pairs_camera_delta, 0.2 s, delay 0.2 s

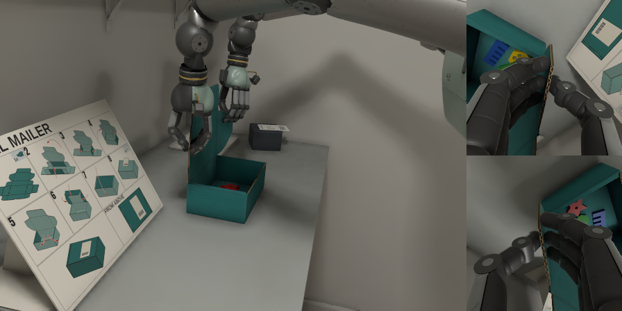R -13 -114 1175, -16 96 22, 71 26 -65, 0, tips 0 -10 144, 23 5 145, 0 6 145, -23 7 147. L -97 -25 912, -8 89 46, -98 0 -18, 0, tips 0 10 145, 23 -3 146, 0 -5 147, -23 -8 146. Base. Camera 1325, 7 -94 -33

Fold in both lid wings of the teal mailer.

R: position x=+13 y=+8 z=-15 rotation rx=-3.8 ry=+21.7 rz=+9.0 thumb thumb_x=+0 thumb_y=+11 thumb_z=-5 index index_x=+0 index_y=-3 index_z=-2 middle middle_x=+0 middle_y=-4 middle_z=-2 ring ring_x=+0 ring_y=-9 ring_z=-4 | L: position x=+19 y=+1 z=+7 rotation rx=+4.3 ry=-22.5 rz=-8.0 thumb thumb_x=+0 thumb_y=-13 thumb_z=-6 index index_x=+0 index_y=+5 index_z=-2 middle middle_x=+0 middle_y=+8 middle_z=-3 ring ring_x=+0 ring_y=+7 ring_z=-3 | base forward=+0 left=+0 turn_left=+0.0
